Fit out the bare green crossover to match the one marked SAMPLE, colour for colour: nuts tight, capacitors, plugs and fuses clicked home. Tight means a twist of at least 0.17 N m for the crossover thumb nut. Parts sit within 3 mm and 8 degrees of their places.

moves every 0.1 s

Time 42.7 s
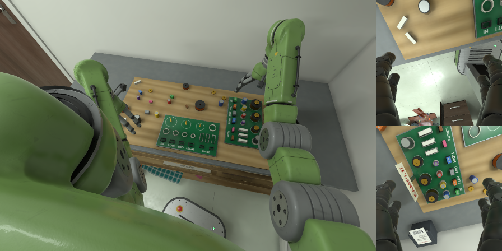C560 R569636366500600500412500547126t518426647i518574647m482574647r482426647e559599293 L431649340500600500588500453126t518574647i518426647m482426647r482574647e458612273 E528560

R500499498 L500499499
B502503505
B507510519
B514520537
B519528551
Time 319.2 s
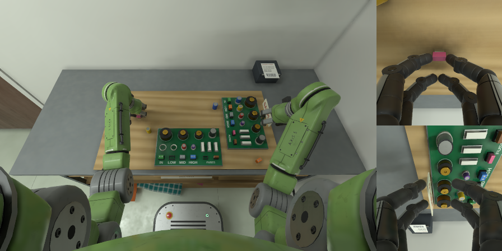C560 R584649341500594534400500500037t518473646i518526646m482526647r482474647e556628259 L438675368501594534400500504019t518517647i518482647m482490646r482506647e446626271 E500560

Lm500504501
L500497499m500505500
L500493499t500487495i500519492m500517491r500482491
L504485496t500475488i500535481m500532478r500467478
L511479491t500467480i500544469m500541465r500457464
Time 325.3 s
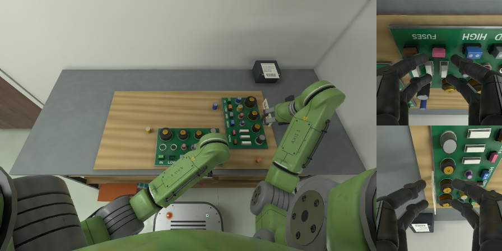C560 R588647341500594534400500500037t518473646i518526646m482526647r482474647e557627260 L518669315501594534400500503034t518524646i518475646m482480646r482520647e456623249 E500560

R538492499 L525476498501515500500t500499500i500500501m500496500e513499507
R548497499 L543481497502525500500i500503500
R550503499 L552488496502530500500t500499500i500503500
R543508499 L554494495502531499500
R528512499 L555497494503532498500
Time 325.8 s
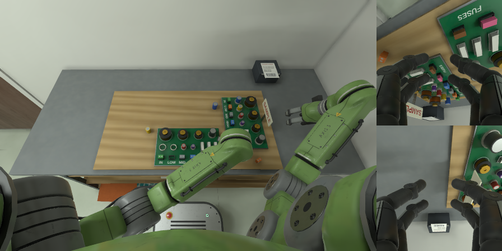C560 R611648341499594534400499499037t518473646i518526646m482526647r482474647e566624267 L543662313518593533414499550031t518523646i518477647m482477646r482523646e466622254 E500560

R515512499 L554500494503533497500
R505506499 L553502494502533497500
L552504494501532497500
L549507494501530497500
L542510495501526496500
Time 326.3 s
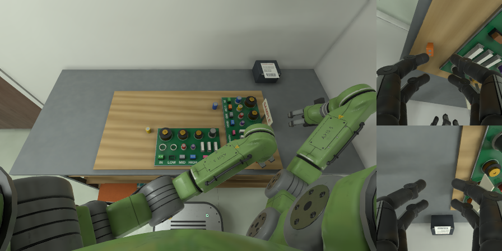C560 R614651341500594534400500500037t518473646i518526646m482526647r482474647e568625267 L573664310537591519456499590030t518523646i518477647m482477646r482523646e481621262 E500560

L529513496501519497500
L516513498501511498500
L506508499500505498500
L500502499
hold
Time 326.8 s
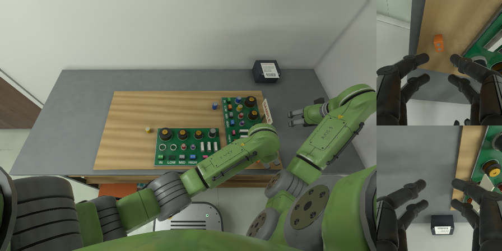C560 R614651341500594534400500500037t518473646i518526646m482526647r482474647e568625267 L579669309542590513470500595030t518523646i518477647m482477646r482523646e486621264 E500560

hold
hold
hold
L498500499
hold
hold
